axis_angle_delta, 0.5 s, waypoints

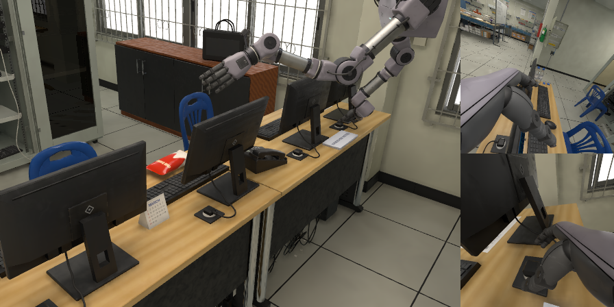R 66 -500 62, 60 -42 -68, -58 -81 -2, 79, tips 15 0 124, 25 94 126, 5 94 125, -11 40 66, -27 37 59. L 750 388 510, 78 -22 -59, -28 -96 0, 96, tips 15 12 123, 26 -105 124, 5 -106 125, -16 -106 122, -40 -102 103. Base. Camera 609 1799 894, 4 -90 -43, -100 -6 4

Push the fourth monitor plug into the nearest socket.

right position: -7.3 6.2 7.3; rotation: -0.68 -0.71 0.15 5.2; gripper: 8.0; thumb: 0.0 0.0 0.0; index: 0.0 0.0 0.0; middle: 0.0 0.1 0.0; ring: 0.0 0.0 0.0; little: 0.0 0.0 0.0
left position: 0.0 0.1 0.0; rotation: 0.81 0.10 0.58 0.1
base: 0.0 0.0 0.0
